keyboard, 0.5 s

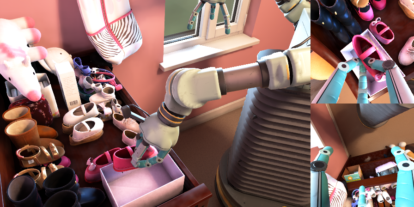R 215 400 967, 0 100 0, -28 0 -96, 142, tips 0 -82 147, 71 41 147, -71 41 147. L -34 524 403, -45 89 -12, -34 -4 94, 0, tips 0 13 145, 5 -1 147, -6 -1 147. Camera 661, 1 64 77, 100 -1 0

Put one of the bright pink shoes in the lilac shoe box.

L> f21 k1 z9
